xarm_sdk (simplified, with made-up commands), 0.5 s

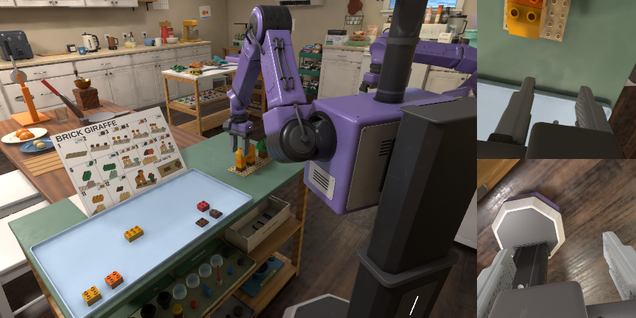R 355 -260 291, 0 0 -100, 0 -100 0, 94. L 475 232 136, 0 -1 -100, -86 -51 0, 45. Base. Camera -465 564 618, 84 -29 -46, -34 -94 -2
right.set_servo_cartesian([354.9, -259.7, 290.6, -179.9, 0.1, 0.0])
right.set_gripper_position(850)
left.set_servo_cartesian([474.8, 232.3, 135.5, -179.9, -0.4, -59.1])
left.set_gripper_position(403)
base.move(0.0, 0.0, 0.0)

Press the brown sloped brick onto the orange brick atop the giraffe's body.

right.set_servo_cartesian([354.8, -259.8, 290.6, -180.0, 0.0, 0.0])
left.set_servo_cartesian([374.6, 325.8, 98.1, -179.9, 0.1, -57.6])
base.move(0.1, -0.1, 0.0)
